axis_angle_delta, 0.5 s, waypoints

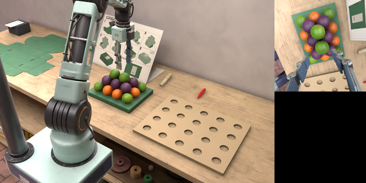R 545 179 204, 0 0 -100, 100 -1 0, 64. Base. Camera -401 -537 842, 69 46 -56, 56 -83 0

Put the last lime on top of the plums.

position: -1.3 -8.8 4.6; rotation: -0.65 0.73 0.22 0.6; gripper: 9.0
base: 0.0 0.0 0.0
